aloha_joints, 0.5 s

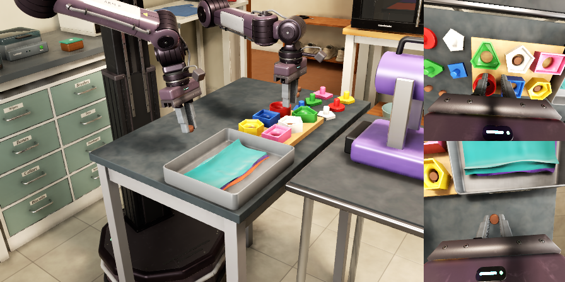R joints 59 33 -102 100 -54 -39 132, 384 -80 66, 20 6 -98, 26 -97 -1, 21. L joints 4 1 -7 89 34 -92 -12, 465 224 79, 0 0 -100, 26 -97 0, 29. Torso joints 906. Base. Camera 1307 -673 570, -72 52 -45, 60 80 -5
[0.068, 0.012, -0.125, 1.548, 0.595, -1.613, -0.211, 0.27, 1.021, 0.575, -1.782, 1.752, -0.940, -0.684, 2.307, 0.19, 0.906, 0.000, 0.000, 0.000]

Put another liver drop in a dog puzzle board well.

[-0.107, 0.036, 0.003, 1.730, 0.572, -1.633, -0.312, 0.28, 1.051, 0.449, -1.736, 1.637, -1.021, -0.640, 2.351, 0.18, 0.906, 0.000, 0.000, 0.000]
